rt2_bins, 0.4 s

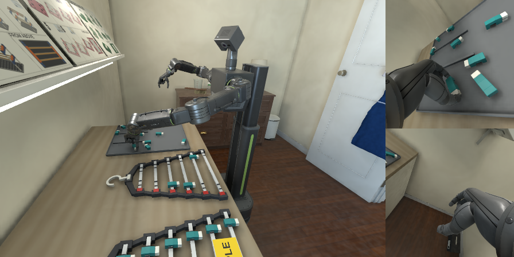R 441 -403 223, 0 0 -100, 96 -26 0, 36, tips 13 6 105, 12 72 106, 5 36 62, -8 34 56, -18 33 50. L 629 176 22, 0 0 -100, -43 90 0, 27, tips 13 -11 104, 13 -66 105, 5 -37 60, -8 -34 53, -18 -33 48. Base. Camera 500 1042 523, -19 -89 -42, -98 20 4

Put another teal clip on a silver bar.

0 128 128 128 128 128 128 141 128 128 128 128 128 128 128 128 128 128 128 128 128 128 128 110 147 157 128 128 160 215 128 127 128 128 128 128 128 128 126 128 128 127 128 127 126 128 128 128
